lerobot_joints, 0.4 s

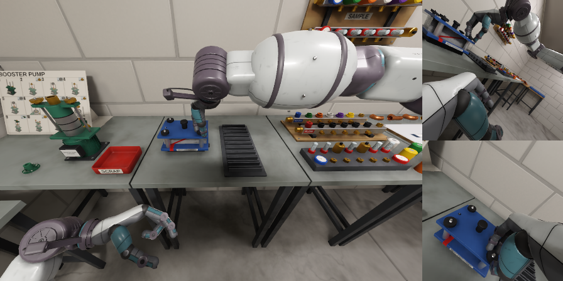R joints 140 34 -94 117 63 -79 80, 715 28 936, 3 1 -100, 99 13 3, 17, tips 10 39 151, 34 74 154, 9 78 154. L joints 18 33 10 136 105 -72 11, 395 121 795, -46 -81 -36, -84 53 -14, 28, tips 22 -24 153, 22 -92 154, 9 -54 93. Torso joints 266. Base. Head -1 37. Camera 268 -1 1227, 79 -2 -61, -3 -100 0
{"right_j1.pos": 139.7, "right_j2.pos": 33.5, "right_j3.pos": -94.0, "right_j4.pos": 117.4, "right_j5.pos": 63.1, "right_j6.pos": -79.1, "right_j7.pos": 80.3, "right_grip.pos": 14, "right_thumb_x.pos": 10.2, "right_thumb_y.pos": 38.7, "right_thumb_z.pos": 151.3, "right_index_x.pos": 34.3, "right_index_y.pos": 74.2, "right_index_z.pos": 153.9, "right_middle_x.pos": 8.8, "right_middle_y.pos": 77.9, "right_middle_z.pos": 154.0, "left_j1.pos": 17.9, "left_j2.pos": 32.5, "left_j3.pos": 10.1, "left_j4.pos": 135.8, "left_j5.pos": 105.5, "left_j6.pos": -72.0, "left_j7.pos": 11.2, "left_grip.pos": 24, "left_thumb_x.pos": 21.8, "left_thumb_y.pos": -24.1, "left_thumb_z.pos": 153.1, "left_index_x.pos": 21.9, "left_index_y.pos": -91.8, "left_index_z.pos": 154.1, "left_middle_x.pos": 8.7, "left_middle_y.pos": -54.2, "left_middle_z.pos": 92.8, "t1.pos": 265.7, "forward.pos": 0.0, "left.pos": 0.0, "turn_left.pos": 0.0, "pan.pos": -1.4, "tilt.pos": 37.5}

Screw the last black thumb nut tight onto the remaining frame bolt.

{"right_j1.pos": 144.3, "right_j2.pos": 21.2, "right_j3.pos": -99.3, "right_j4.pos": 109.9, "right_j5.pos": 71.9, "right_j6.pos": -102.9, "right_j7.pos": 120.6, "right_grip.pos": 0, "right_thumb_x.pos": 25.7, "right_thumb_y.pos": 63.2, "right_thumb_z.pos": 144.2, "right_index_x.pos": 31.4, "right_index_y.pos": 61.2, "right_index_z.pos": 149.2, "right_middle_x.pos": 8.5, "right_middle_y.pos": 65.3, "right_middle_z.pos": 149.3, "left_j1.pos": 17.7, "left_j2.pos": 32.4, "left_j3.pos": 10.2, "left_j4.pos": 135.6, "left_j5.pos": 105.6, "left_j6.pos": -72.0, "left_j7.pos": 10.9, "left_grip.pos": 24, "left_thumb_x.pos": 21.7, "left_thumb_y.pos": -24.8, "left_thumb_z.pos": 153.1, "left_index_x.pos": 21.9, "left_index_y.pos": -91.5, "left_index_z.pos": 154.1, "left_middle_x.pos": 8.6, "left_middle_y.pos": -54.2, "left_middle_z.pos": 92.2, "t1.pos": 267.0, "forward.pos": 0.0, "left.pos": -0.1, "turn_left.pos": 0.0, "pan.pos": -1.4, "tilt.pos": 37.5}
